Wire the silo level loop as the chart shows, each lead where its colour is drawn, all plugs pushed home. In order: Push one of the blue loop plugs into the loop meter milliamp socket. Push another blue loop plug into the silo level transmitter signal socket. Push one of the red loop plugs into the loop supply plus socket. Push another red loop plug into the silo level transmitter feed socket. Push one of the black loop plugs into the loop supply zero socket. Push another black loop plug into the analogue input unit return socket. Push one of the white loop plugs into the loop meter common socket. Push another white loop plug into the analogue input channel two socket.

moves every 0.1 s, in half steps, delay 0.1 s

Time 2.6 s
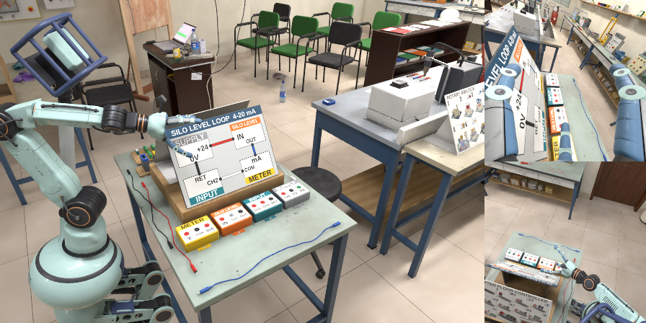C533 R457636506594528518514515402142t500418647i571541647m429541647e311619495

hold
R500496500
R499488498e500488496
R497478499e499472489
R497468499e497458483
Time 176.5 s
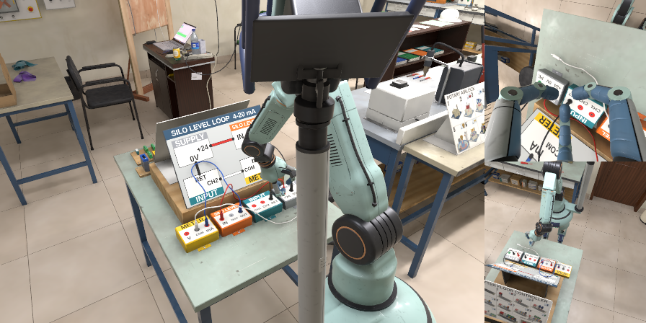C533 R536689495542587524416548473023t500480632i517510633m483509633e542567435

R558578530499486487500
R547584526499486487500
R539582524499486489500
R532574521500488491500
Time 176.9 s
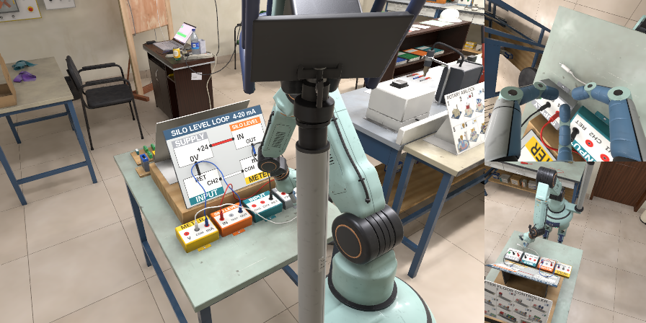C533 R550705501548583528425555463023t500480632i517510633m483509633e540576448

R524556514501490493500
R514536508
hold
R500504500
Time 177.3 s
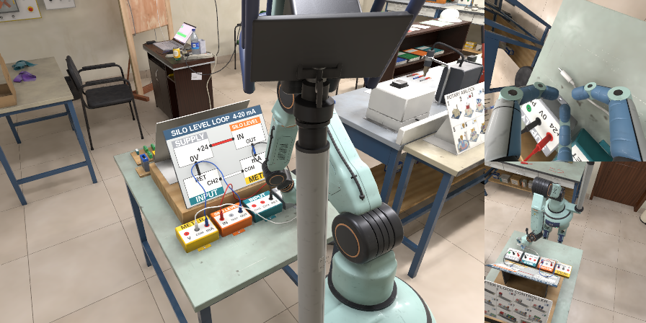C533 R556717504550581530431559458023t500480632i517510633m483509633e538585457

hold
hold
hold
R506506503500496500500
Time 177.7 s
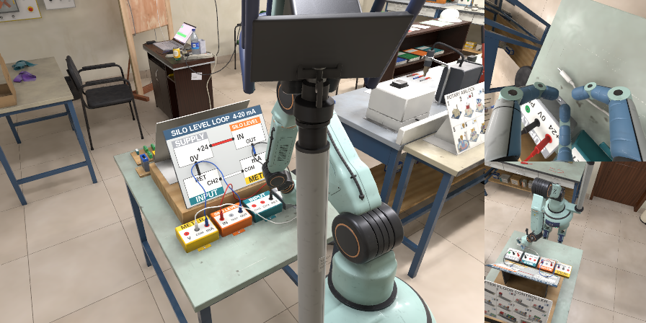C533 R556718504550581531431559458023t500480632i517510633m483509633e538585457

R517512506500492500500
R529520511500488500500
R537526513500486500500
R532532512500488500500
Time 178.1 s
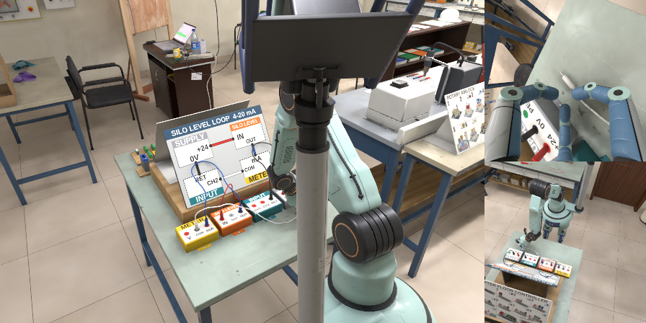C533 R560721506548581534434559453023t500480632i517510633m483509633e540587460

R523534508500490500500
R512530505
R503524501
R500516500
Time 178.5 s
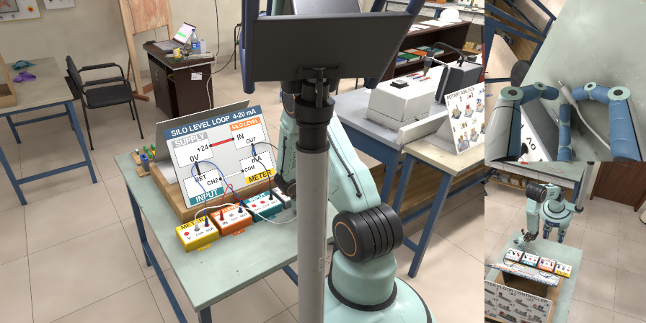C533 R565728508546581536437559449023t500480632i517510633m483509633e542592465

R500510500
hold
R501508502t500505501i496499501m505500501
Rt500505500
hold
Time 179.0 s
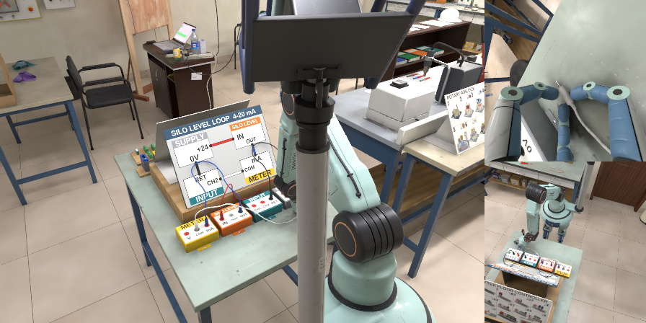C533 R564729508545581536436558449021t500481633i517507632m483507632e541593466

Rt500505499i495500500m505500500
Rt500504500i495500500m505500500
Rt500501500i495500500m505500500
Ri498501500m502502500
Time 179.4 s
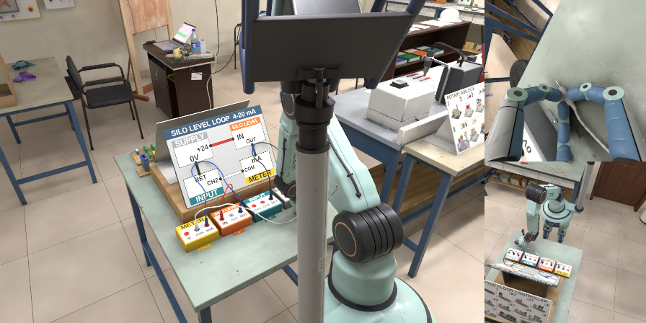C533 R564729508545581536436558449011t500487632i513505633m487505632e541594466

Rt500502498i496499497m504500497
Rt500503498i495499496m505500497
hold
R501500502i494499496m505500497
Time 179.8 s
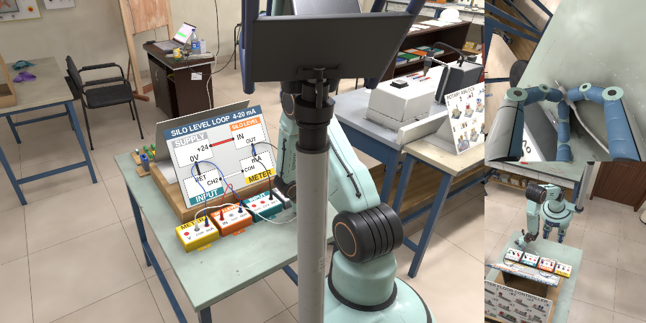C533 R564729508546581536437558449010t500487632i512505633m488504632e541594466

R501492502
R501474502i494498496
R500454500i493498496
R500450500
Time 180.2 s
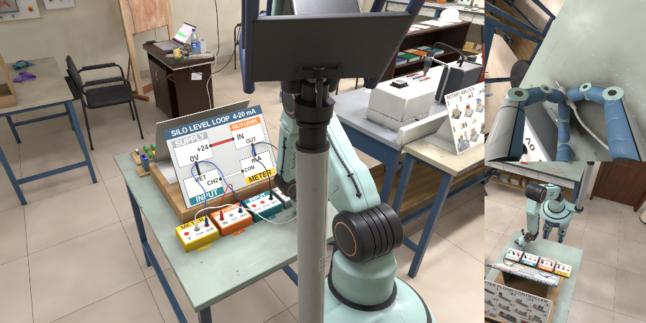C533 R564727508546581537437559449009t500489631i513505632m488504632e542591465

R500458500
R500476500m506500497
R500490500i493498495
Rt500500501
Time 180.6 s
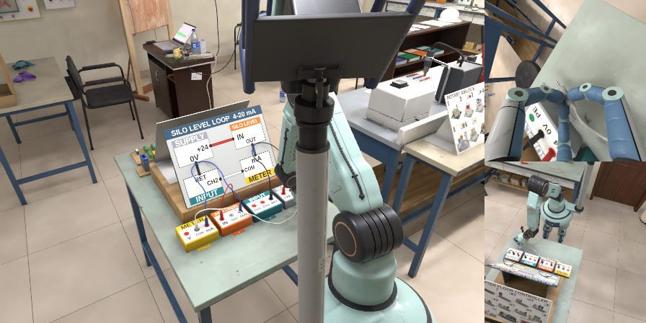C533 R564718508546581537437559450009t500489631i512505633m488504632e544584459

hold
hold
hold
R496492497499502503500
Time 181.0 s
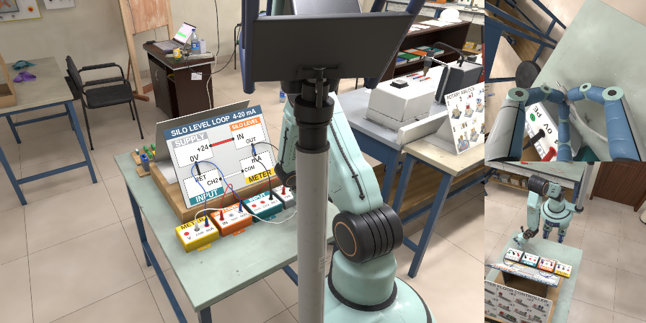C533 R564718508546581537437559449009t500489631i512505633m488504632e544584459

R491480496498504508500
R483462494498508517500
R475448491496512525500
R468436488494516531500
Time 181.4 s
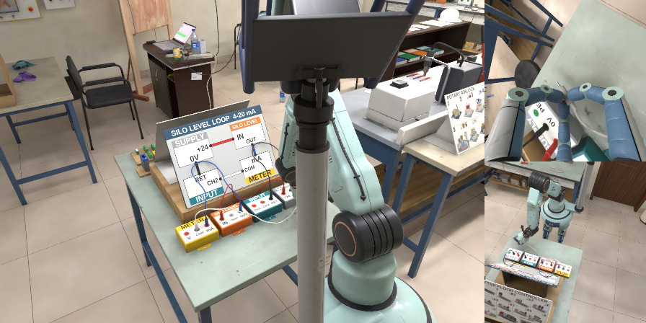C533 R562713507541584535431554451009t500489631i512505633m488504632e546579455

R465434487494516533500
R462432489494516533500
R460436490494516533500
R455442489494516535500
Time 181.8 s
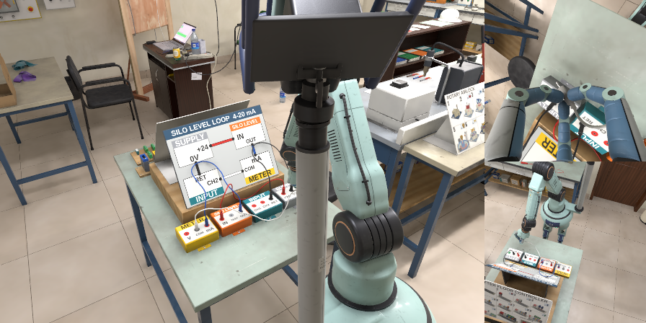C533 R554699505524593528416534459009t500489631i512505632m488504632e552568442

R451448486494516535500
R447458486493516536500t500499501
R446468489494514533500
R448480493495512528500
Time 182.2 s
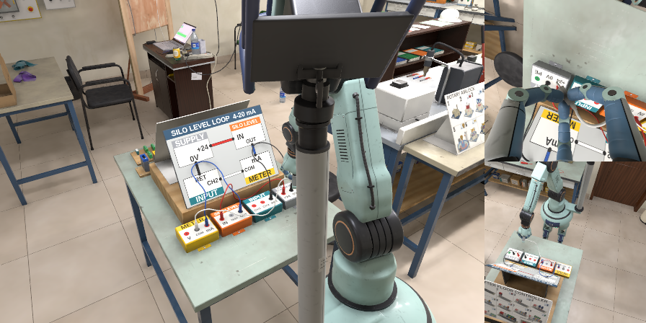C533 R545688502505597523406513467009t500489631i512505632m488504632e557561432

R455492493495510524500
R455500493495508524500m506500497
R454506496495510524500
R451516502495512528500
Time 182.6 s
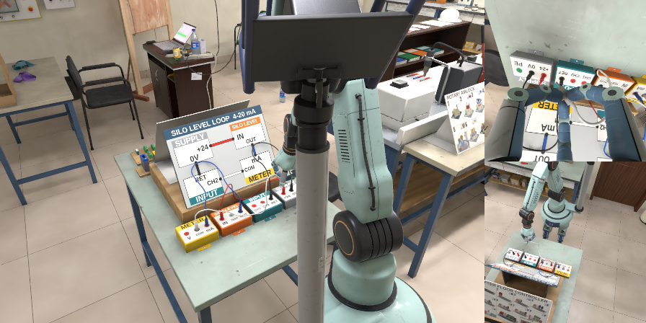C533 R532685500486597520403491477009t500488632i513505632m488504632e557561430

R449526510495514532500
R455536523496516534500
R461546533494516535500i492498494
R470554540496514534500
